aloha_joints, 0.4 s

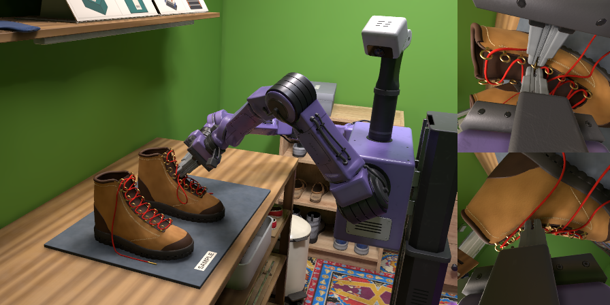R joints 82 29 105 83 -61 -52 111, 619 48 141, 28 81 -52, -67 -22 -71, 3. L joints 146 10 38 105 -78 -52 28, 604 85 142, 72 9 -69, -66 -23 -71, 3. Torso joints 602. Base. Camera 58 1267 671, 30 -89 -34, -94 -33 4
[2.549, 0.171, 0.667, 1.827, -1.369, -0.904, 0.491, 0.03, 1.440, 0.514, 1.824, 1.451, -1.062, -0.911, 1.931, 0.03, 0.602, 0.000, 0.000, 0.000]

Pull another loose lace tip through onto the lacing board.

[2.551, 0.170, 0.668, 1.829, -1.367, -0.905, 0.493, 0.19, 1.440, 0.514, 1.824, 1.452, -1.063, -0.910, 1.932, 0.00, 0.602, 0.000, 0.000, 0.000]
